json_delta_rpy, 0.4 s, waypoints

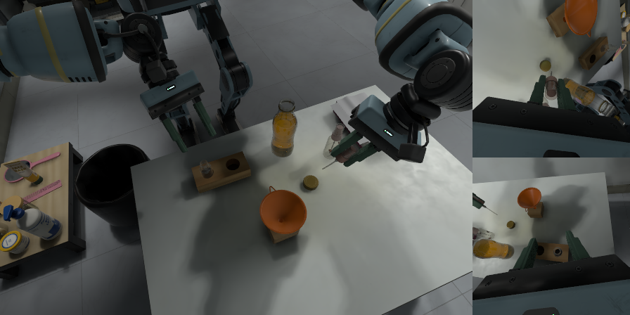R 522 -87 176, 68 18 -71, 26 -97 0, 56. L 651 182 131, -20 -43 -88, -71 -55 43, 23. Base. Camera 862 -95 565, -56 14 -82, 35 93 -8

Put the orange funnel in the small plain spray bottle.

{"right": {"position": {"x": -0.1, "y": -0.5, "z": -1.2}, "rotation": {"roll": 0.0, "pitch": -0.2, "yaw": 0.0}}, "left": {"position": {"x": 8.9, "y": 19.4, "z": -3.3}, "rotation": {"roll": -1.3, "pitch": 0.8, "yaw": -2.3}, "grip": 0.12}, "base": {"forward": -0.6, "left": 0.3, "turn_left": 0.0}}
